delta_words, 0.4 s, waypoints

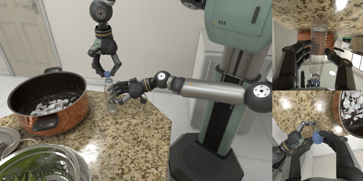R -122 396 670, -1 100 0, -94 -1 35, 23, tips 0 -20 144, 23 13 146, 0 21 147, -23 79 145. L -115 525 666, -94 34 -5, 5 0 -100, 37, tips 0 28 144, 23 -25 146, 0 -27 146, -23 -27 146. Camera 610, -1 59 80, 100 2 0

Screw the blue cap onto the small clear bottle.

R away 1 tipaway 0 close 15t500520491i500486494m500481493r500500500 L away 1 close 15t500483495i500510497m500511497r500511497
